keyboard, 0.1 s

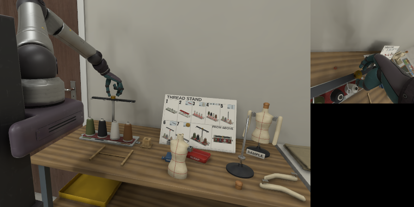R -234 242 1154, -1 100 -1, 84 2 54, 35, tips 15 21 125, 24 71 125, 7 72 125, -10 41 64, -21 39 58. Base. Camera 507, 1 24 97, 100 -5 0

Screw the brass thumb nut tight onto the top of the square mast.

> q8 ring 0 0 2
